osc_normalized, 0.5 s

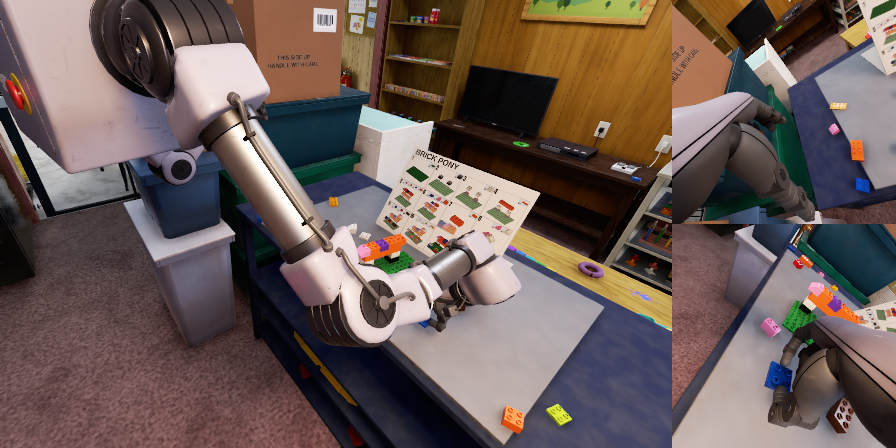R 393 -444 58, 0 0 -100, 33 94 0, 15, tips 16 25 108, 23 65 110, 5 44 71, -11 40 63, -27 38 57. L 470 275 352, 0 0 -100, -100 0 0, 96, tips 15 12 123, 26 -105 124, 5 -106 125, -16 -106 122, -40 -102 103. Base. Camera -163 -605 642, 66 52 -53, 65 -76 5

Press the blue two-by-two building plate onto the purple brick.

[0.387, 0.598, 0.173, 0.000, -0.002, -0.119, 0.73, 0.000, 0.000, 0.000, 0.000, 0.000, 0.000, 0.000, 0.000, 0.000, 0.000, 0.000, 0.000, 0.000, 0.000, 0.000, 0.000, 0.000, 0.000, 0.000, 0.000, 0.000, -1.00, 0.000, 0.000, 0.000, 0.000, 0.000, 0.000, 0.000, 0.000, 0.000, 0.000, 0.000, 0.000, 0.000, 0.000, 0.000, 0.000, 0.000, 0.000]
